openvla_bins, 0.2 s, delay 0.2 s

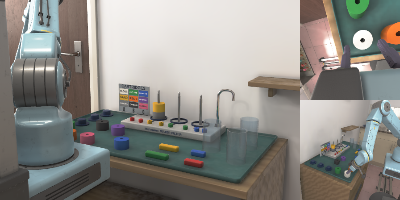R -395 73 1424, 26 75 61, 86 11 -50, 61. Base. Camera 445, 0 -98 -22

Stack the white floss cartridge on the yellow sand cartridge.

128 128 128 128 128 128 216 128 128 128
